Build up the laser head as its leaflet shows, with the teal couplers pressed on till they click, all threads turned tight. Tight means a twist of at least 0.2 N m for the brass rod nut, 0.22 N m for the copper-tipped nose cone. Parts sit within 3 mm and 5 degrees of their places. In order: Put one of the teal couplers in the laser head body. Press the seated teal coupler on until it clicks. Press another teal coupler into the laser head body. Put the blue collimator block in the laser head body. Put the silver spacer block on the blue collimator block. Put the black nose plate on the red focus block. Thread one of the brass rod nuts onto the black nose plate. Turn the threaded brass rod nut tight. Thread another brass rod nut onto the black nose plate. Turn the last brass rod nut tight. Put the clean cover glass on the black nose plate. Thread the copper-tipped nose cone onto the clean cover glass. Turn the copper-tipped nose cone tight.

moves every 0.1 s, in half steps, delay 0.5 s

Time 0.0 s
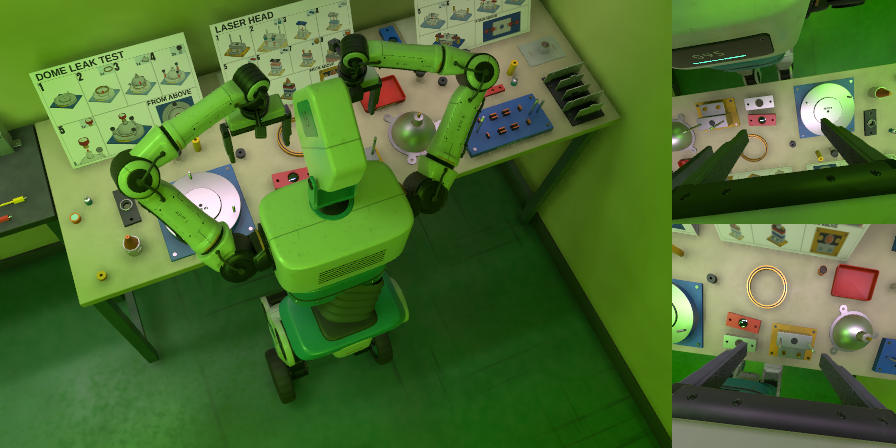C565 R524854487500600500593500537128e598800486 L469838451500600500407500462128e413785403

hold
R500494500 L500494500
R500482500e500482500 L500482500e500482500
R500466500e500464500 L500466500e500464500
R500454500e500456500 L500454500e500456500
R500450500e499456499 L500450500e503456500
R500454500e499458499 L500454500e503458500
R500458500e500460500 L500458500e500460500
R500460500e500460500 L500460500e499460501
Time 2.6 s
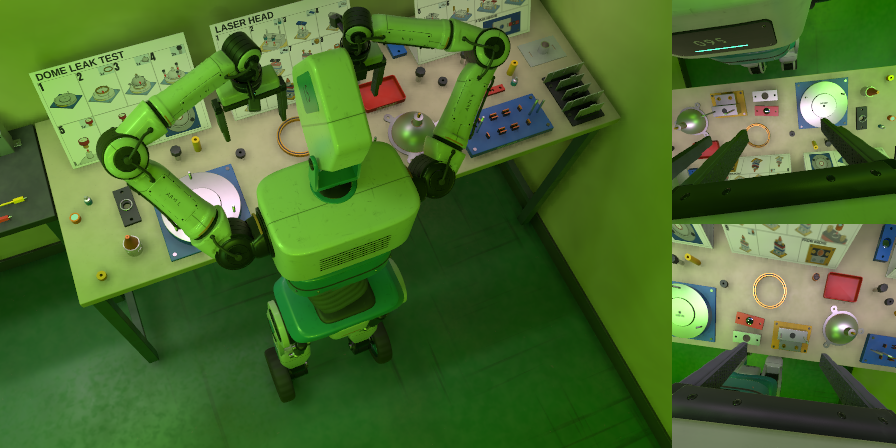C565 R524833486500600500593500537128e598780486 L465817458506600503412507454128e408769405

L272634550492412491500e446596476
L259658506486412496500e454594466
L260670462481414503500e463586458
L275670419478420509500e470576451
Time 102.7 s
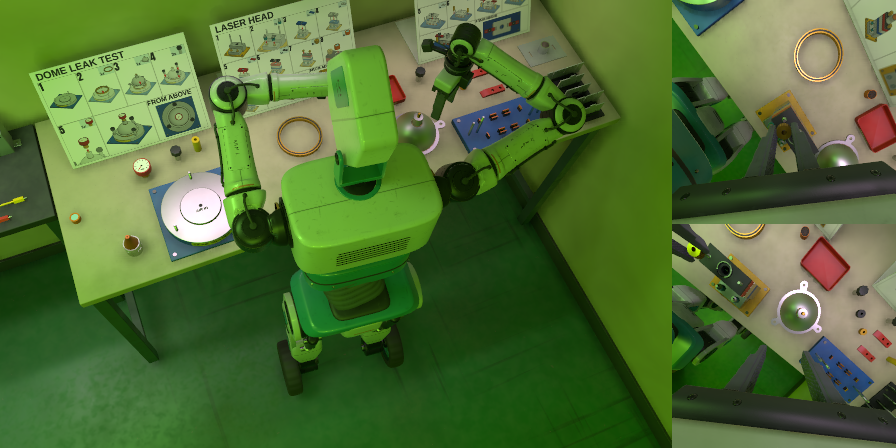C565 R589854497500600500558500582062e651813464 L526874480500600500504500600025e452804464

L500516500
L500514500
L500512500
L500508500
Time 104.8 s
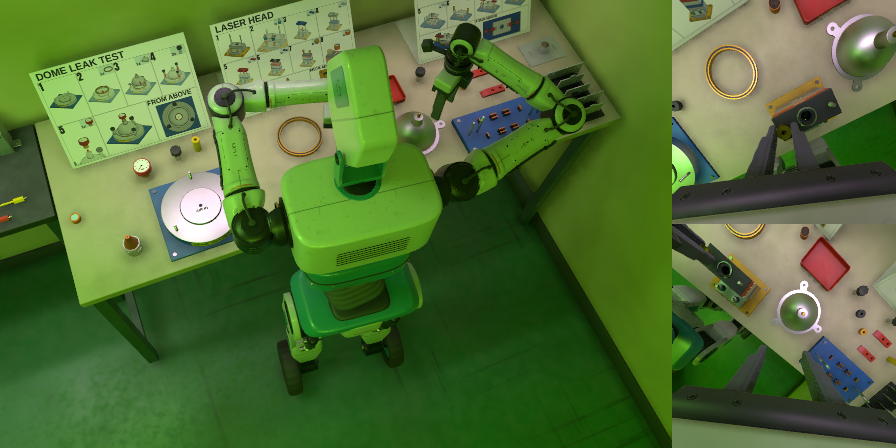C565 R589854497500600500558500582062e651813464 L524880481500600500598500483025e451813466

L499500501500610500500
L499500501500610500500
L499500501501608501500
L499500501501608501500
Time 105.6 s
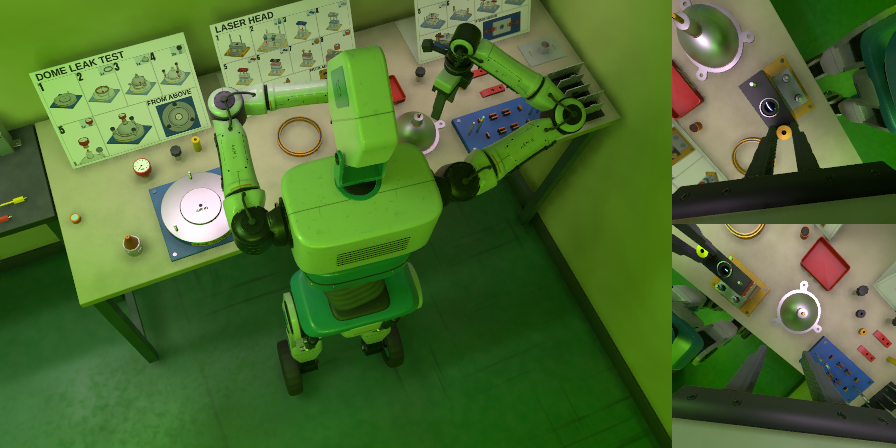C565 R589854497500600500558500582062e651813464 L524880481500600500475500403025e451817466

L499500501500610500500
L499500501500610500500
L499500501500608500500
L499500501500608500500
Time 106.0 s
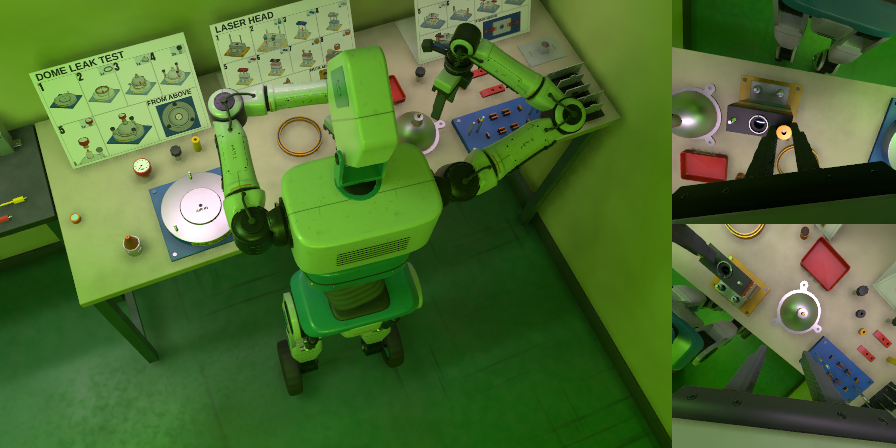C565 R589854497500600500558500582062e651813464 L524880480500600500412500453025e451819466

L499500501500606500510
L499500501500590500500
L500500500500570500500
L500500500500538500500
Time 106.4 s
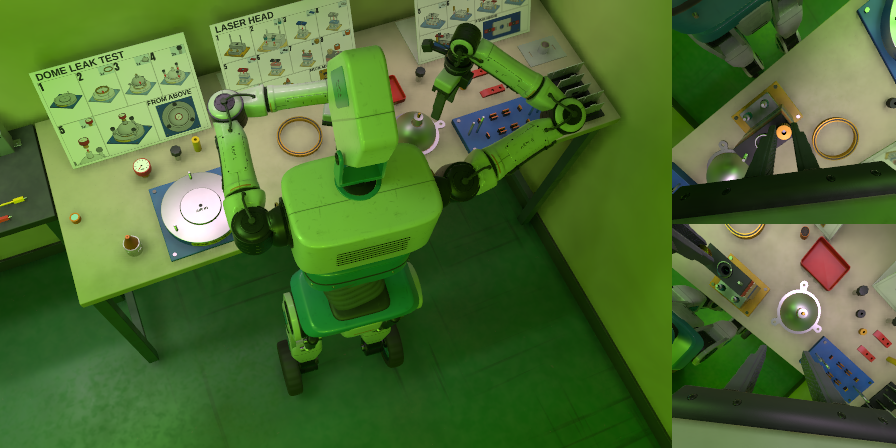C565 R589854497500600500558500582062e651813464 L524880480500600500405500532025e451820466

L500500500500508500500
L500500500500474500500
L500500500500446500500
L500500500501420499500
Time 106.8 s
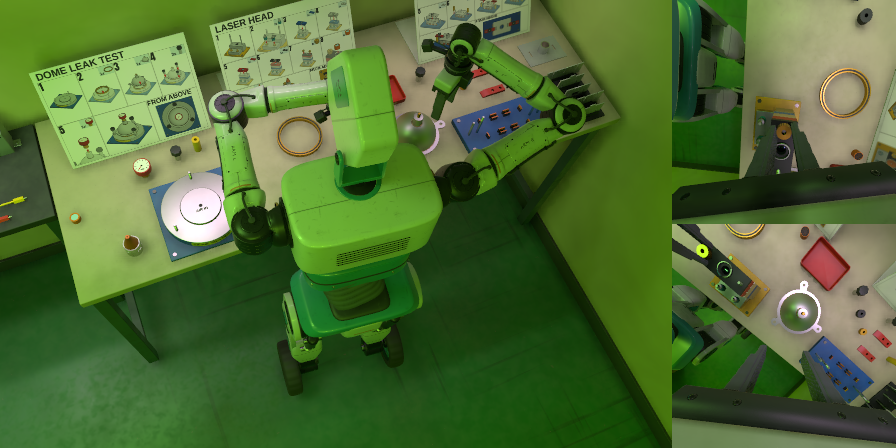C565 R589854497500600500558500582062e651813465 L524880481500600500450500587025e451821466

L500500500501402499500
L500500500500394500500
L500500500499392501500
L500500500500392500500
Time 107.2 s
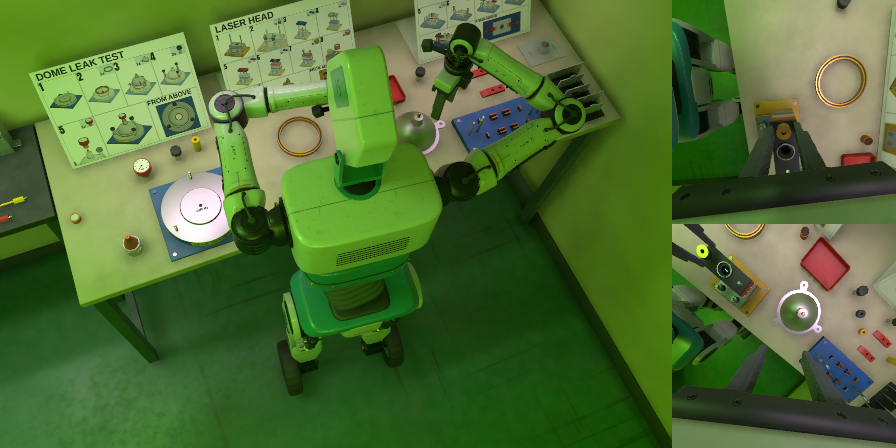C565 R589854497500600500558500582062e651813465 L524880481500600500442500582035e451821466

L500500500500392500500
L500500500499392499500
L500500500499392499500
L500500500500392500500
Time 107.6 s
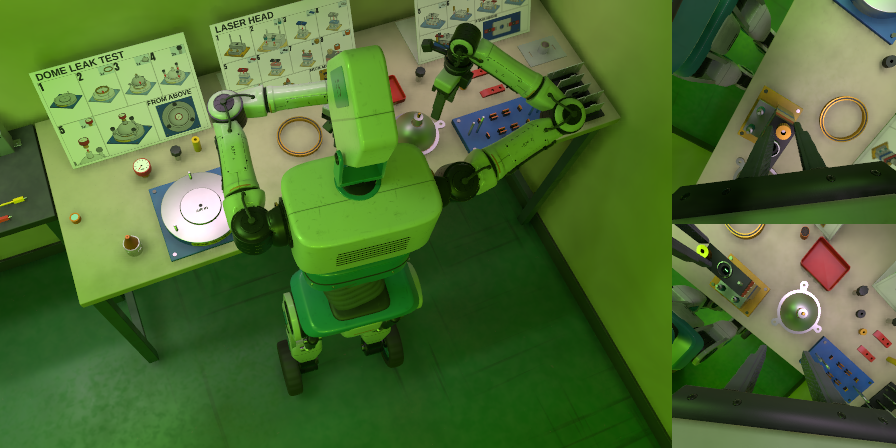C565 R589854497500600500558500582062e651813465 L524880481500600500404500528035e451820466

L500500500500394500500
L501500499500394500500
L500500500500392500500
L500500500500392500500
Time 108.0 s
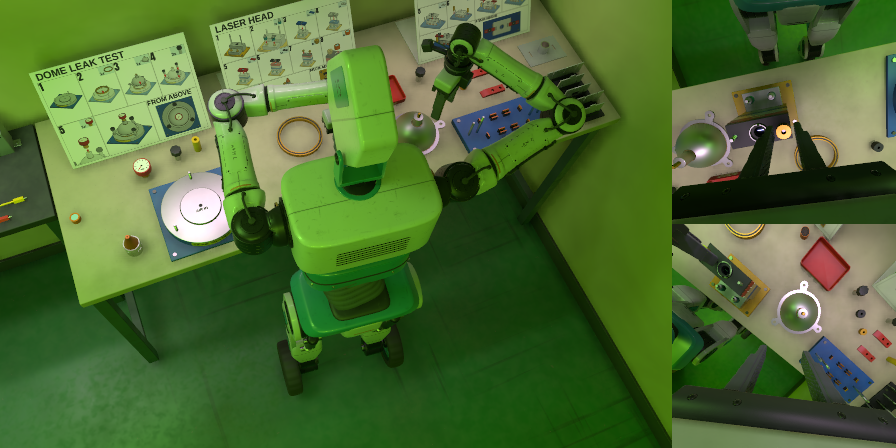C565 R589854497500600500558500582062e651813465 L524880481500600500414500449035e451819466

L500500500500392500500
L500500500500392500500
L500500500500394500500
L500500500500394500500
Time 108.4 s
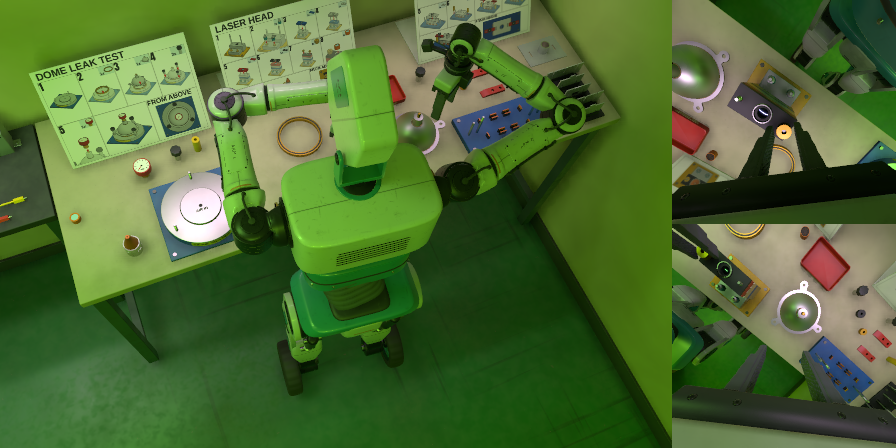C565 R589854497500600500558500582062e651813465 L524880481500600500477500403035e451817466

L500500500500392500500
L500500500501392501500
L500500500501392501500
L500500500500392500500
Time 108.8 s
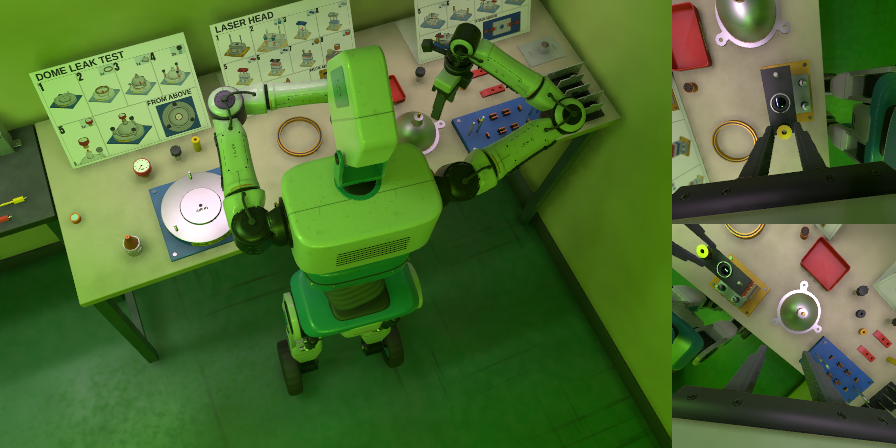C565 R589854497500600500558500582062e651813465 L524880481500600500555500417035e451816466

L500500500500392500500
L500500500500394500500
L500498500500394500500
L500498500500392500500
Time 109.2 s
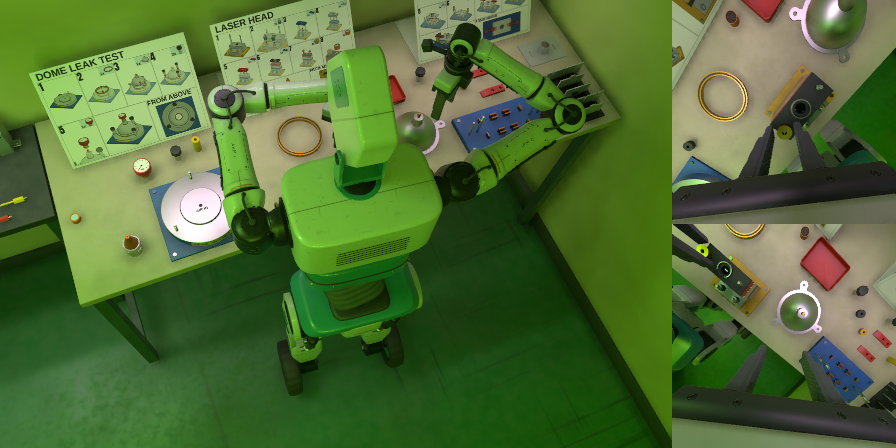C565 R589854497500600500558500582062e651813465 L524880481499600500599501483035e451813466

L500500500500396500478
L500500500500412500500
L500500500500432500500
L500502500500462500500
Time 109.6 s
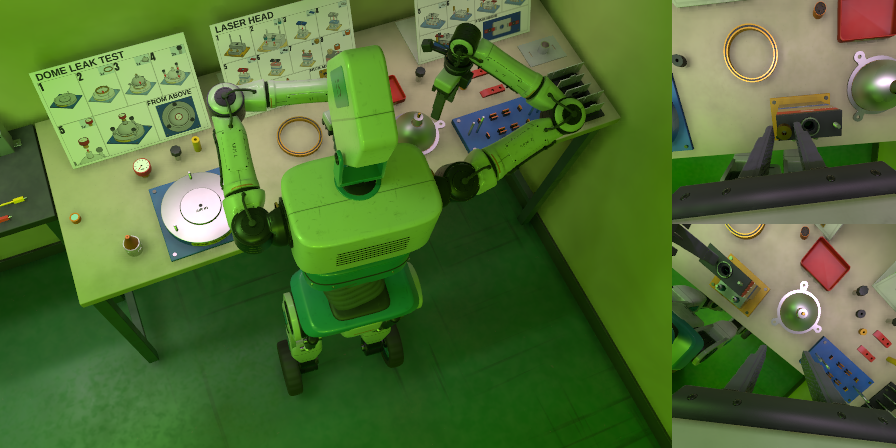C565 R589854497500600500558500582062e651813465 L524880481500600500580500560035e451811465

hold
L501502501500498500500
hold
hold
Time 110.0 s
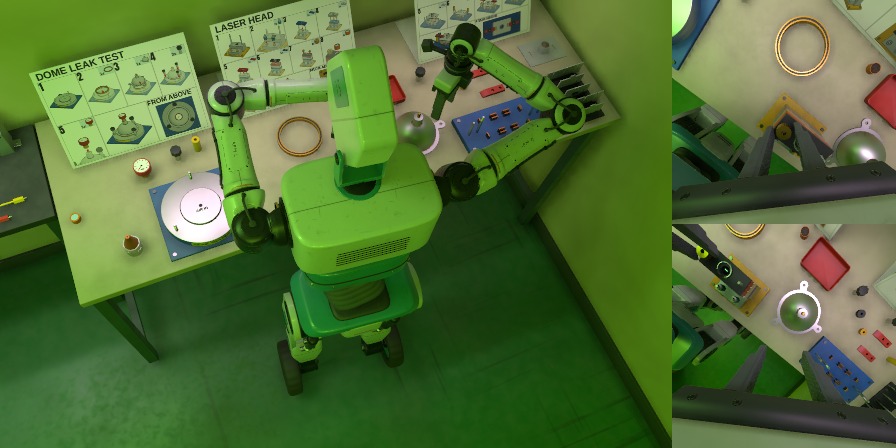C565 R589854497500600500558500582062e651813465 L524880481500600500522500598033e451809465

L501502501500528500500
L501502501500556500500
L500502500500582500500
L500502500500600500500
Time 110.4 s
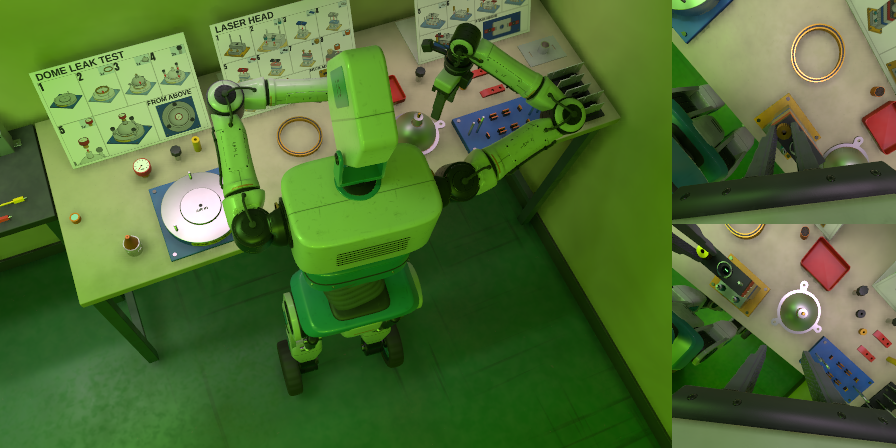C565 R589854497500600500558500582062e651813465 L524880481500600500510500599025e451809465

L500502500500608500500
L500502500500610500500
L500502500500610500500
L500502500500608500500
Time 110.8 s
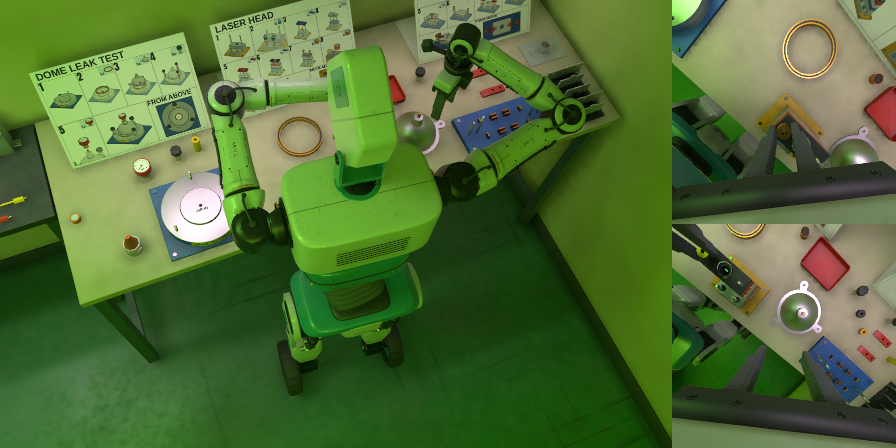C565 R589854497500600500558500582062e651813464 L524880481500600500537500593025e451810465

L500502500500608500500
L500502500500608500500
L500502500500608500500
L500502500500608500500
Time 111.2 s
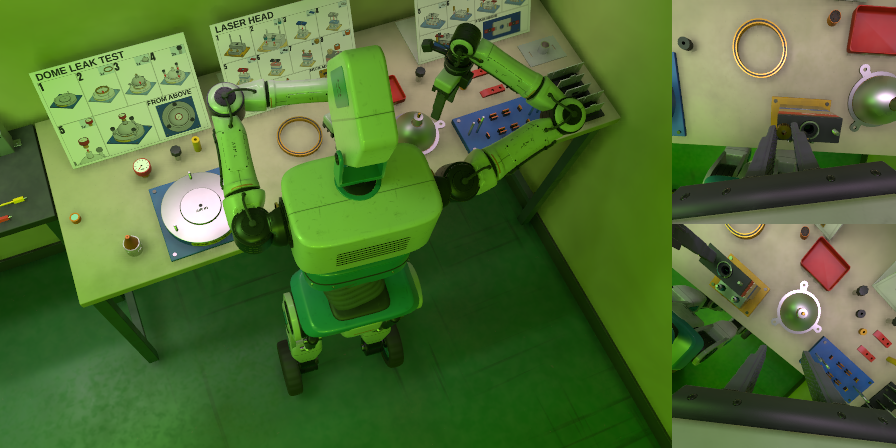C565 R589854497500600500558500582062e651813464 L524880481500600500593500538025e451813465

L500502500500608500500
L499502501500608500500
L499502501500608500500
L499502501500606500500
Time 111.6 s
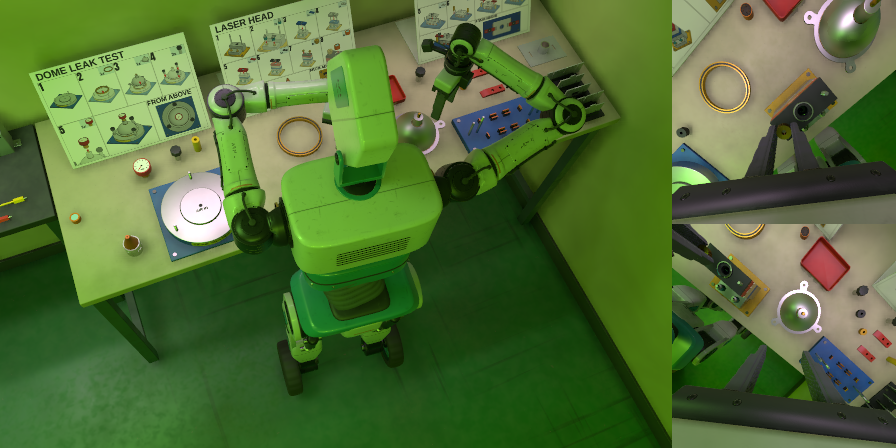C565 R589854497500600500558500582062e651813464 L524880481500600500591500459025e451815466

L499502501500606500500
L499502501500608500500
L499502501500608500500
L499502501500608500500
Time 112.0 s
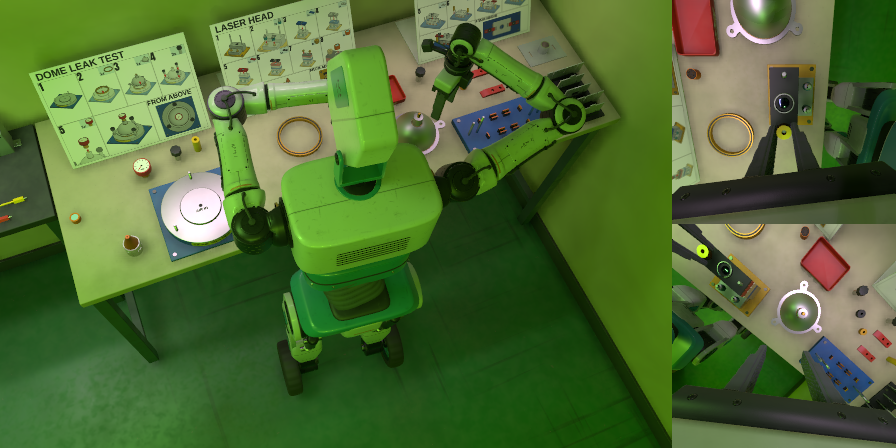C565 R589854497500600500558500582062e651813464 L524880481500600500522500403025e451817466

L499502501500608500500
L500500503500608500500
L500500503500608500500
L500500503501606499500
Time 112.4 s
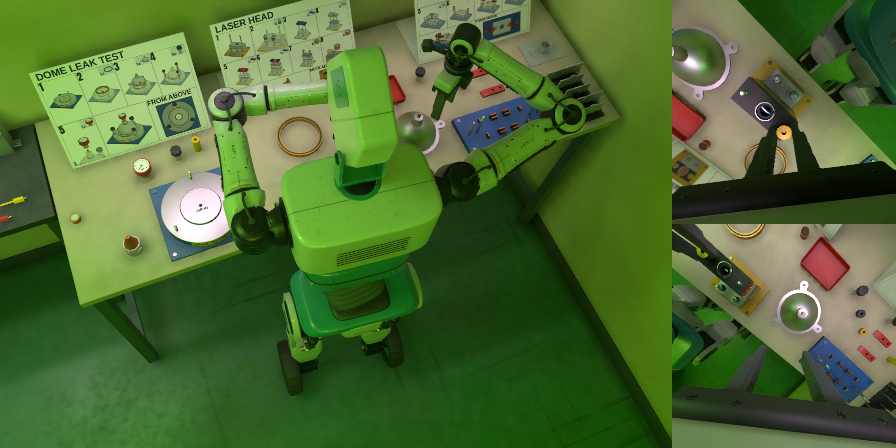C565 R589854497500600500558500582062e651813464 L524880480500600500453500412025e451818466

L500500503501606499500
L500500503501608499500
L501500501500608500500
L501500501500604500510
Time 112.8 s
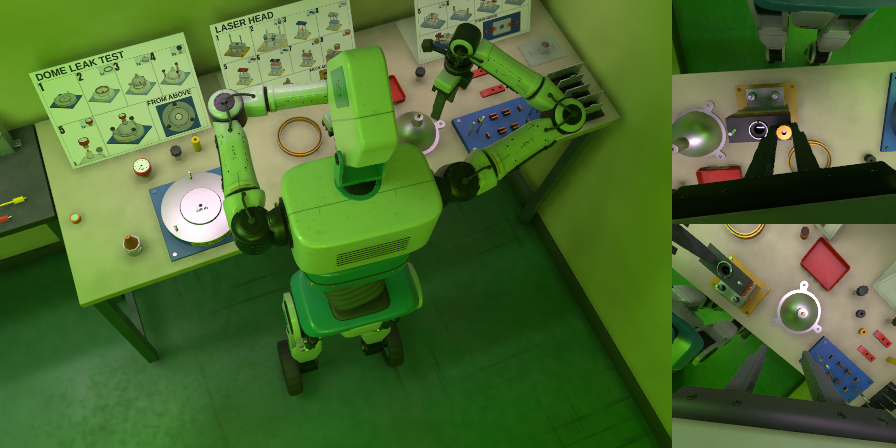C565 R589854497500600500558500582062e651813464 L524880480500600500404500473025e451820466

L501500501501590499500
L501500501501568499500
L500500500500536500500
L500500500500508500500
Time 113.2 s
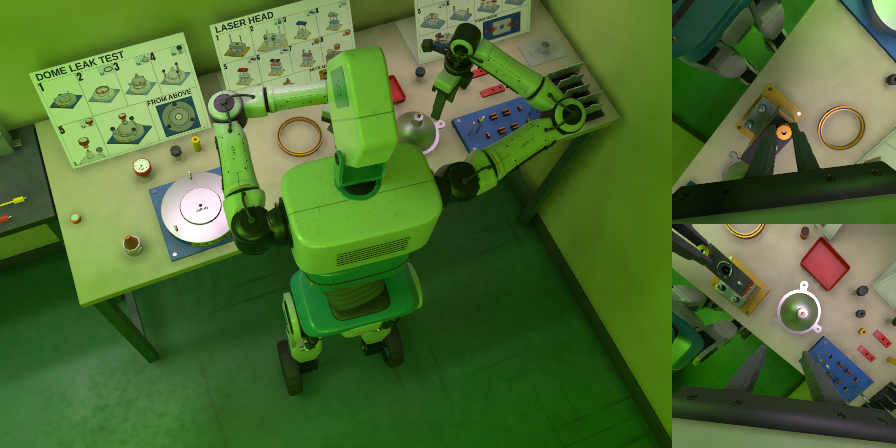C565 R589854497500600500558500582062e651813464 L524880480501600500414501551025e451821466

L500500500500474500500
L500500500500446500500
L500500500500420500500
L500500500500402500500
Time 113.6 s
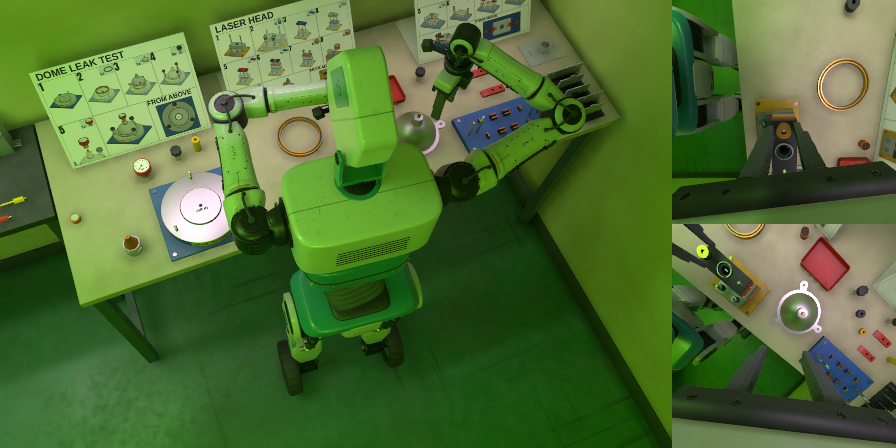C565 R589854497500600500558500582062e651813465 L524880481500600500458501591035e451821466

L500500500500394500500
L500500500500392500500
L500500500500392500500
L500500500500392500500
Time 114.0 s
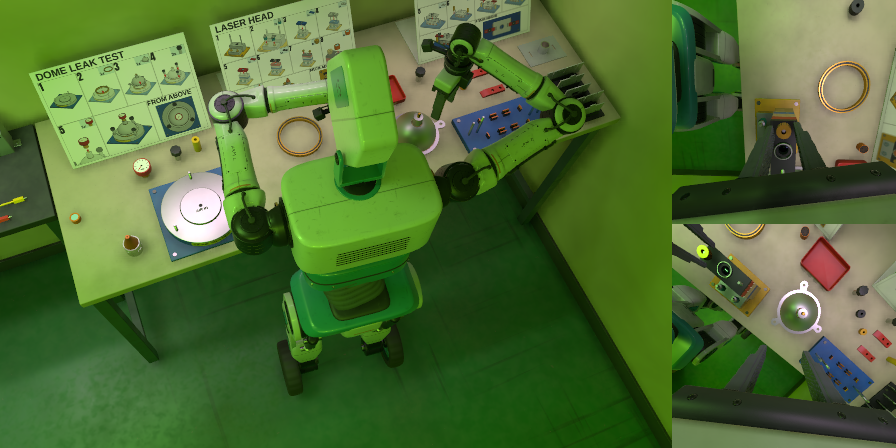C565 R589854497500600500558500582062e651813465 L524880481501600500429501570035e451821466

L500500500500392500500
L500500500500392500500
L500500500500394500500
L500500500499394499500
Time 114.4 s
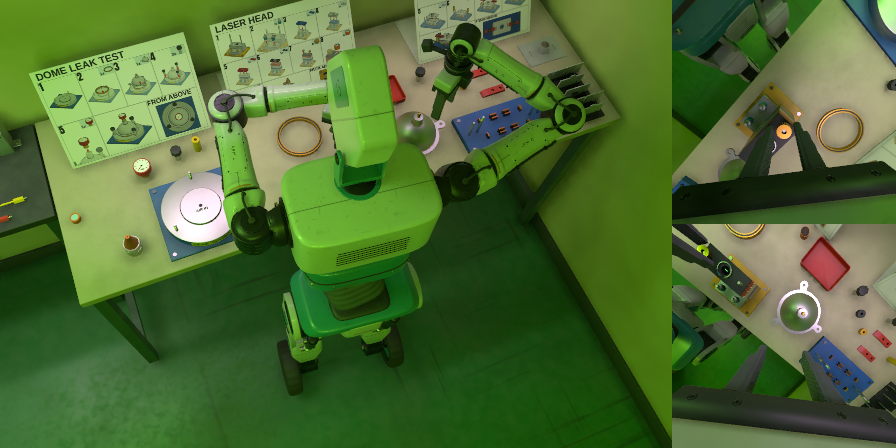C565 R589854497500600500558500582062e651813465 L524880481500600500400500508035e451820466

L500500500499392499500
L499500501500392500500
L500500500501392501500
L500500500500392500500
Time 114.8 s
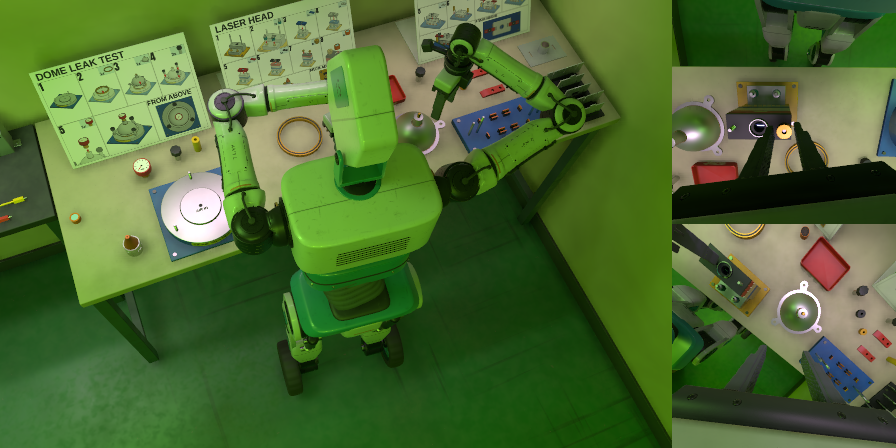C565 R589854497500600500558500582062e651813465 L524880481500600501426500433035e451818466

L500500500500392500500
L499500499500392500500
L501500499500394500500
L500500500500394500500
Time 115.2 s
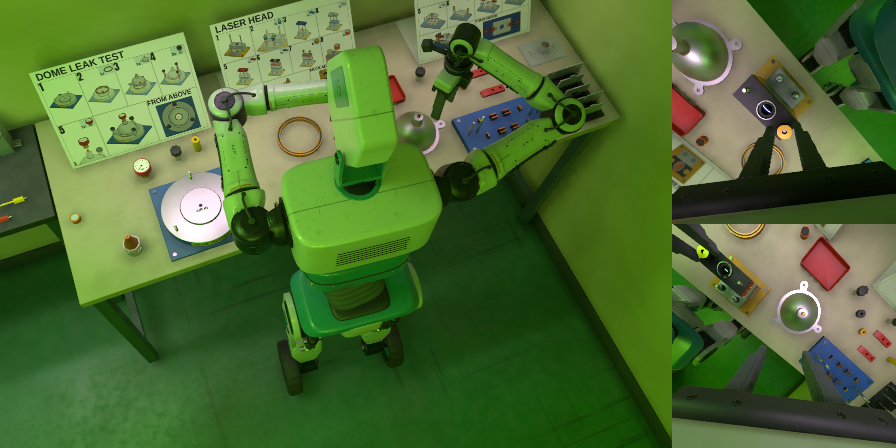C565 R589854497500600500558500582062e651813465 L524880481500600500498500400035e451817466

L500500500500392500500
L500500500500392500500
L500500500501392501500
L500500500501392501500
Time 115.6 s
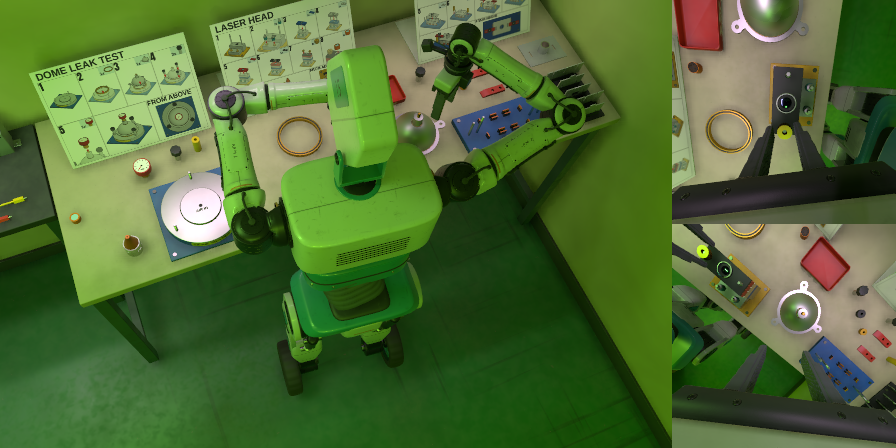C565 R589854497500600500558500582062e651813465 L524880481499600500571500430035e451815466

L500500500500394500500
L500500500500394500500
L500500500500392500500
L500500500500396500478
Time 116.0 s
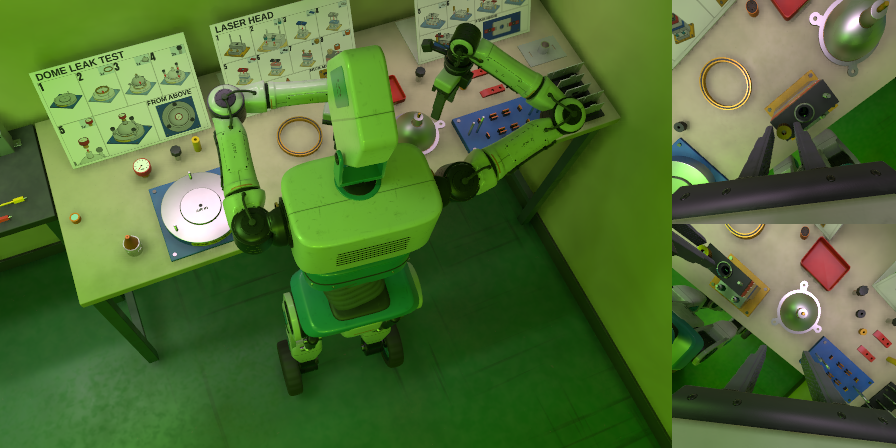C565 R589854497500600500558500582062e651813465 L524880481500600499600500504035e451813466

L500500500500412500500
L500500500500432500500e500484497
L501500501501462499500
L501502501
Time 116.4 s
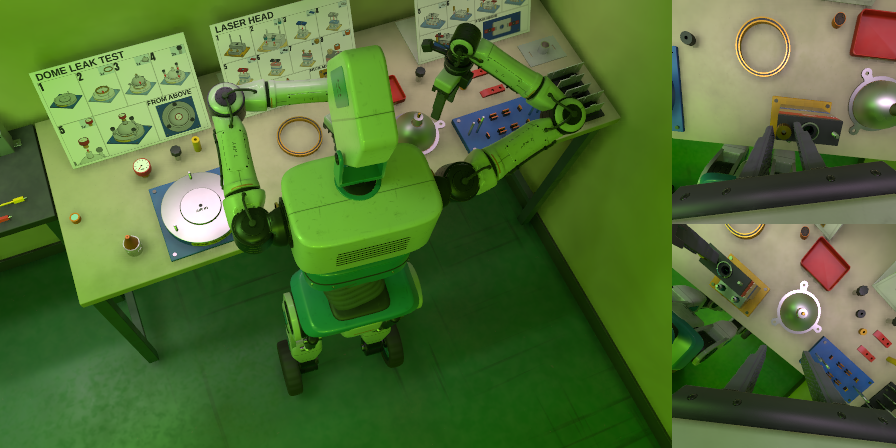C565 R589854497500600500558500582062e651813465 L524880481500600500566501575035e451811465

L501502501500498500500
hold
hold
L501502501500528500500
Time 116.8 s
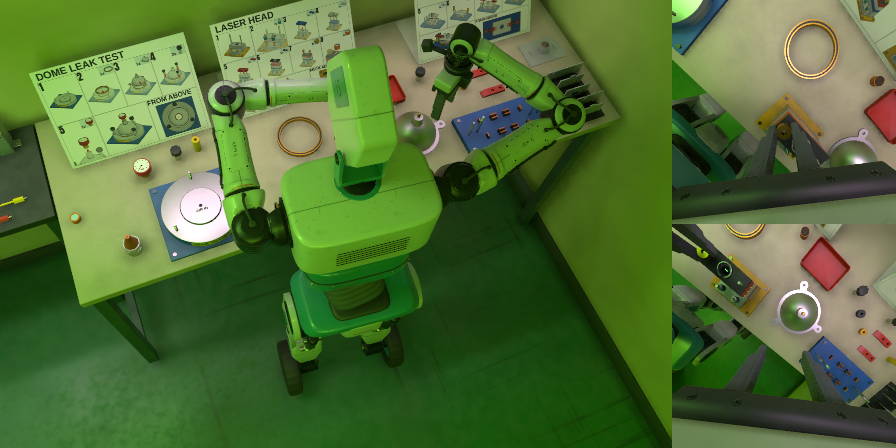C565 R589854497500600500558500582062e651813464 L524880481500600500511500599025e451808465

L501502501500556500500
L501502501500582500500
L501502501500600500500
L501502501500608500500
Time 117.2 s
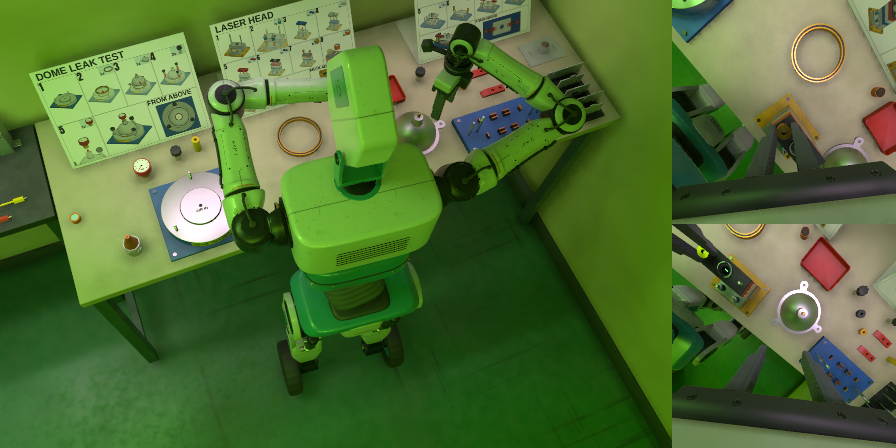C565 R589854497500600500558500582062e651813464 L524880481500600499510501599025e451808465

L501502501500610500500
L501502501500610500500
L501502501500610500500
L501502501500610500500
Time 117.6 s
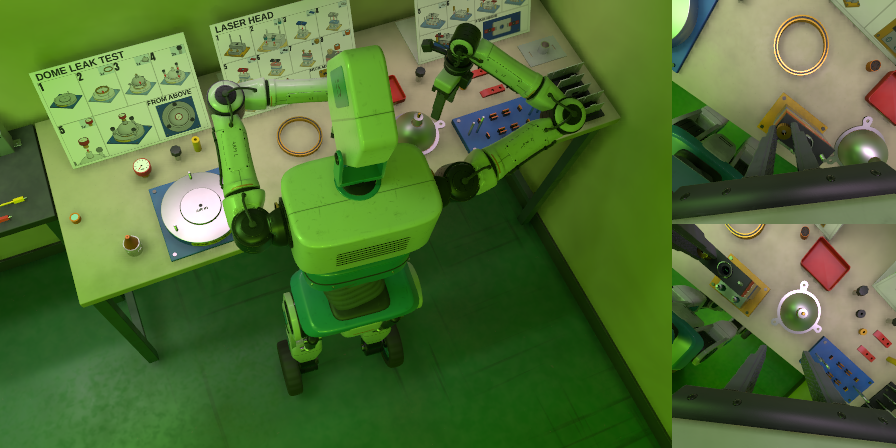C565 R589854497500600500558500582062e651813464 L524880481500600499562501579025e451810465

L501502501500610500500
L501502501500610500500
L501502501500608500500
L501502501500608500500
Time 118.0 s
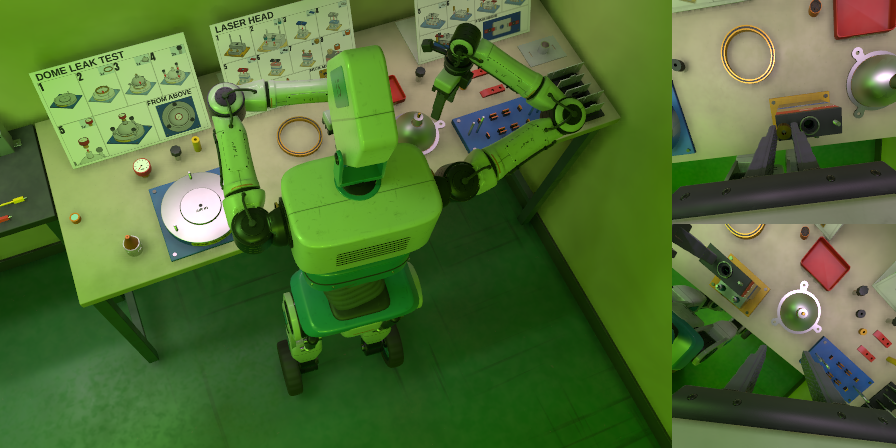C565 R589854497500600500558500582062e651813464 L524880481500600500598501519025e451813466

L501502501500610500500
L501502501500610500500
L501502501500608500500
L501502501500608500500
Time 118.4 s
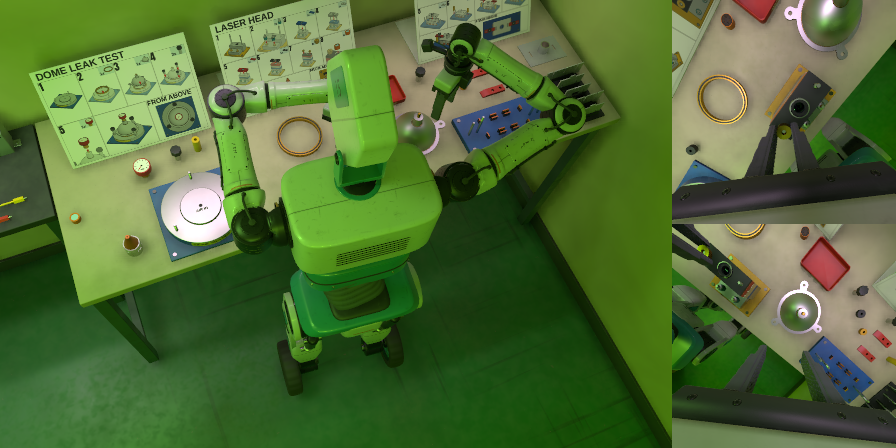C565 R589854497500600500558500582062e651813464 L524880481499600500581500442025e451815466

L501502501499610499500
L501502501500610500500
L501500501500608500500
L501500501500608500500
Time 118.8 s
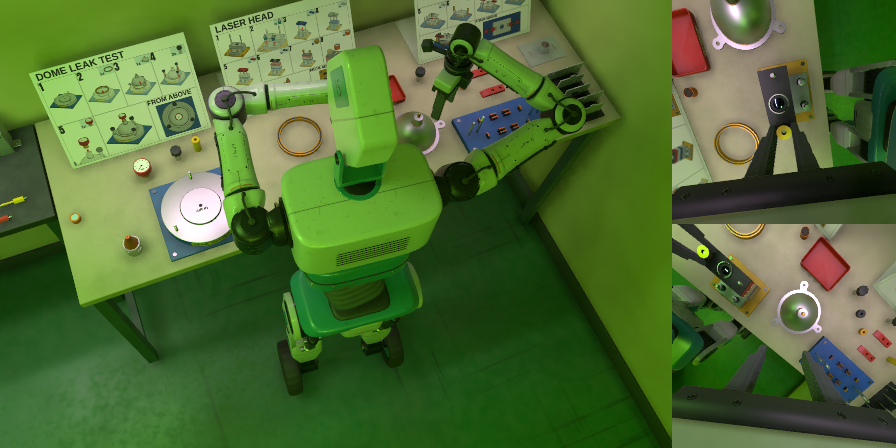C565 R589854497500600500558500582062e651813464 L524880481500600500513500401025e451817466

L501500501500610500500
L501500501500610500500
L501500501500608500500
L501500501500608500500
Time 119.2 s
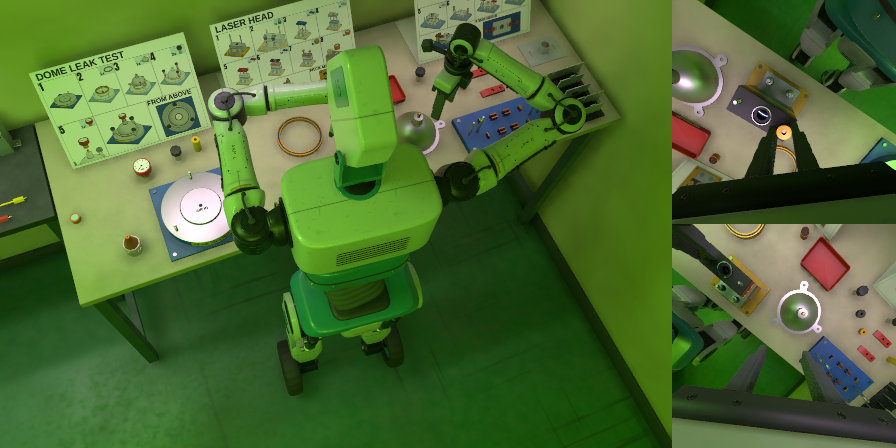C565 R589854497500600500558500582062e651813464 L524880480500600500437500422025e451818466

L501500501500610500500
L501500501500610500500
L501500501500606500510
L501500501500590500500
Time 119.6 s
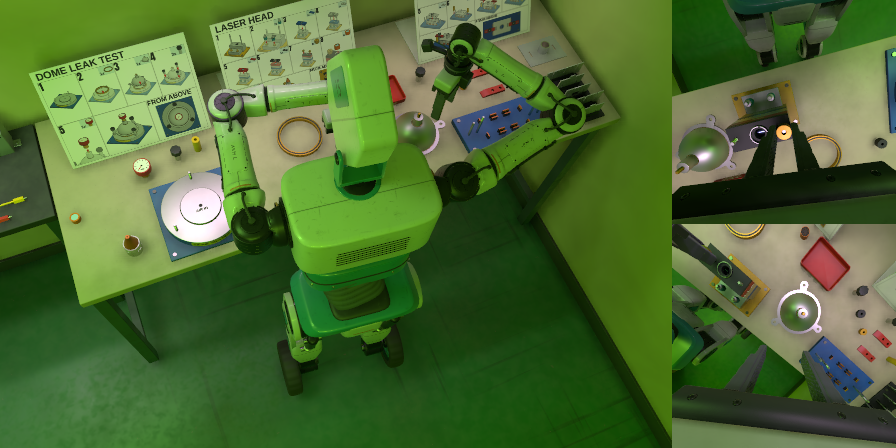C565 R589854497500600500558500582062e651813464 L524880480500600500400500502025e451819466

L501500501500568500500
L500500500500538500500
L500500500500508500500
L500500500500474500500
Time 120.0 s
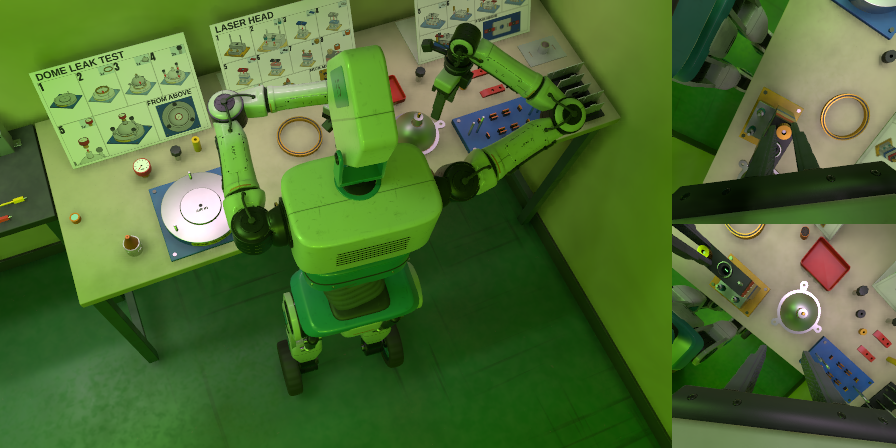C565 R589854497500600500558500582062e651813464 L524881480500600500426500567025e451820466

L500500500500446500500
L500500500500420500500
L500500500500402500500
L500500500500394500500
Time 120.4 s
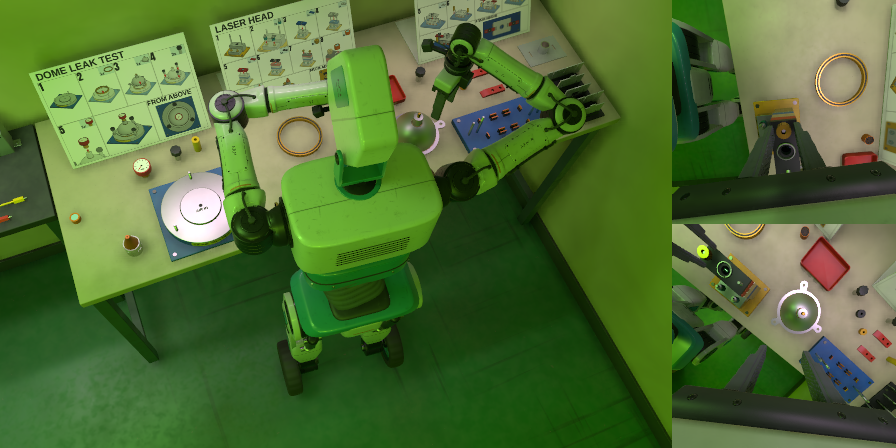C565 R589854497500600500558500582062e651813464 L524881481500600500459500591035e451821466

L500500500500392500500
L500500500500392500500
L500500500500392500500
L500500500500392500500
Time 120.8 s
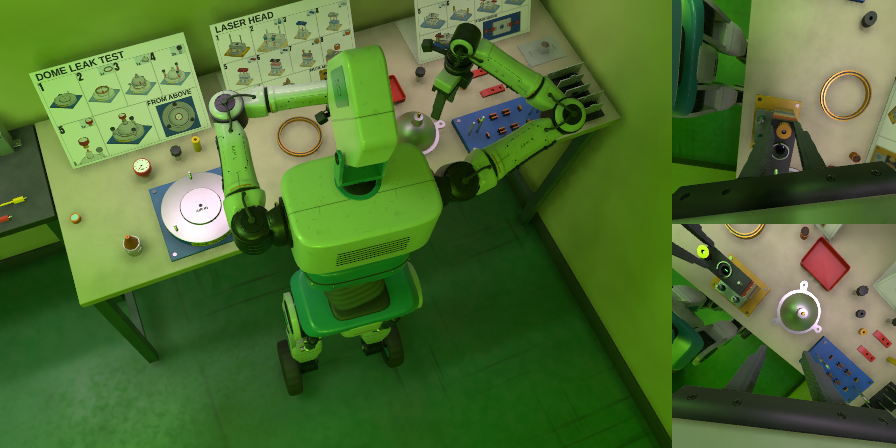C565 R589854497500600500558500582062e651813464 L524881481500600500423500563035e451820466

L500500500500392500500
L500500500500392500500
L500500500499392499500
L500500500500394500500
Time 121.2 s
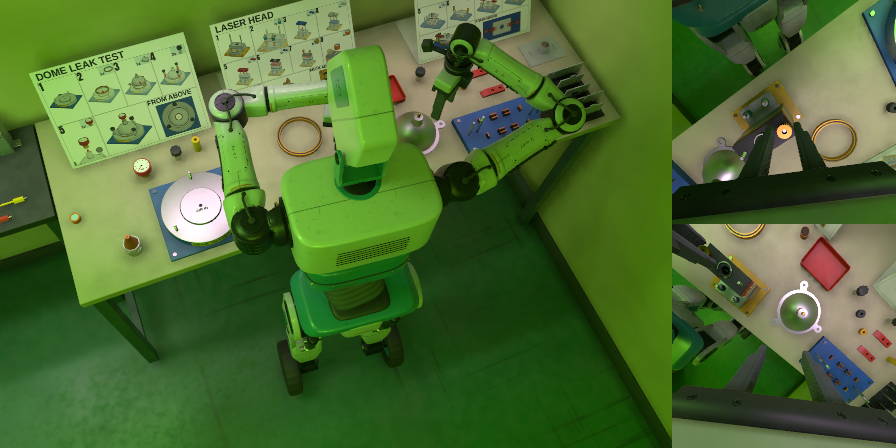C565 R589854497500600500558500582062e651813464 L524880481500600500403500477035e451819466

L500500500500394500500
L501500499501392499500
L500500500500392500500
L500500500500392500500
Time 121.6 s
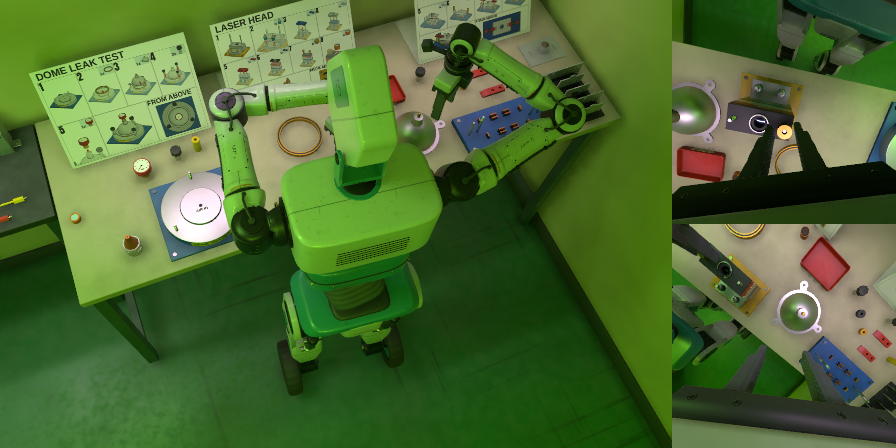C565 R589854497500600500558500582062e651813464 L524881481500600500441500419035e451818466

L500500500500392500500
L500500500500394500500
L500500500500394500500
L500500500500392500500
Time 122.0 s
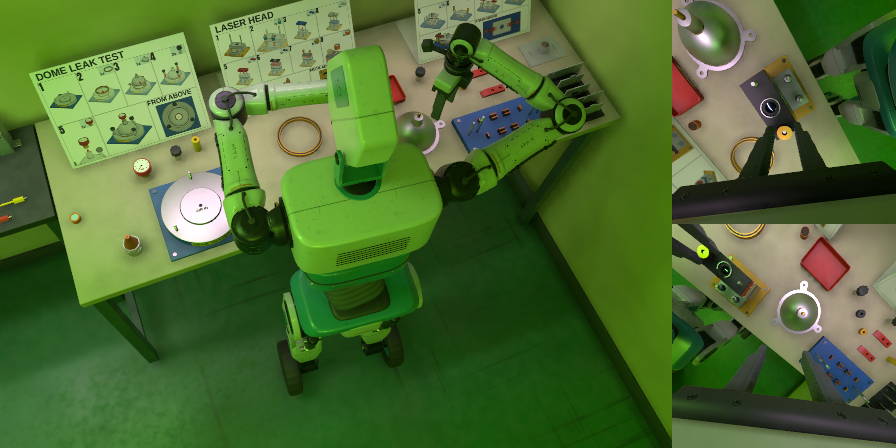C565 R589854497500600500558500582062e651813464 L524881481500600500528500404035e451816466

L500500500500392500500
L500500500500392500500
L500500500500392500500
L500500500500394500500
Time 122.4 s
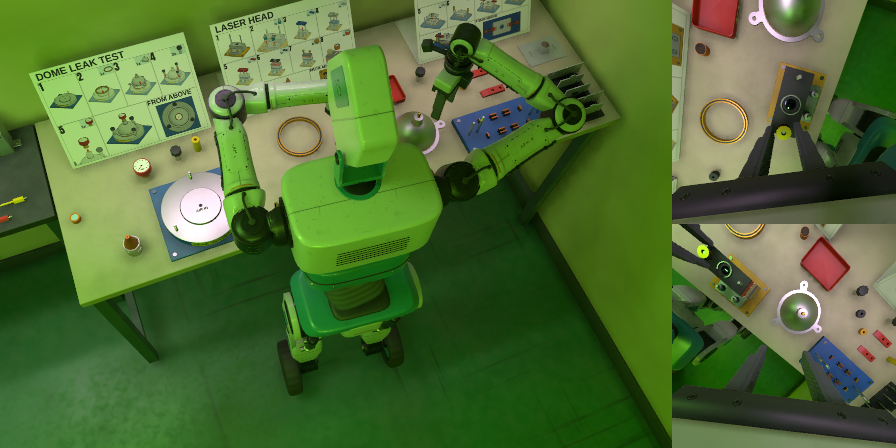C565 R589854497500600500558500582062e651813464 L524881481500600500584500445035e451815466

L500500500500394500500
L500500500500392500500
L499500499500394500478
L500500500500412500500
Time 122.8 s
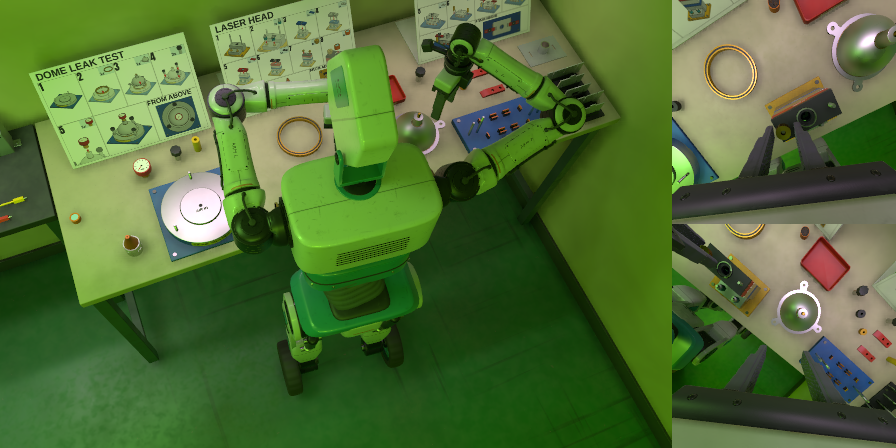C565 R589854497500600500558500582062e651813464 L524881481500600500594500534035e451813465

L500500500500432500500
L500500500500462500500
L500502500
hold
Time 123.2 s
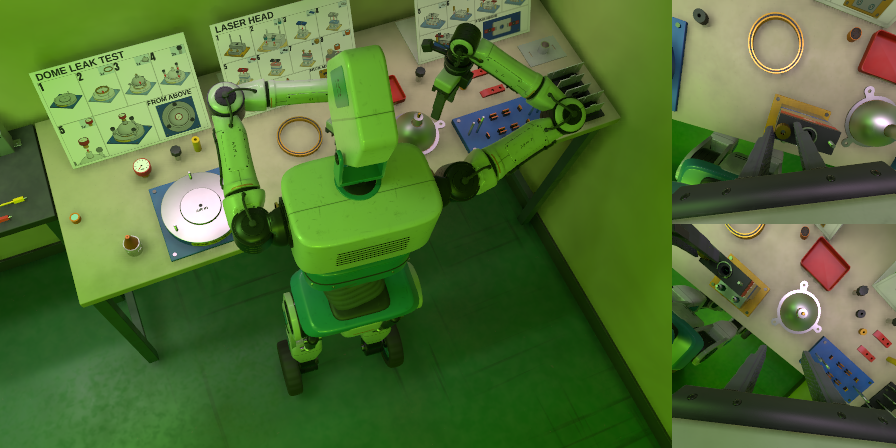C565 R589854497500600500558500582062e651813464 L524881481500600500550500587035e451810465

L501502501501500501500
hold
hold
hold
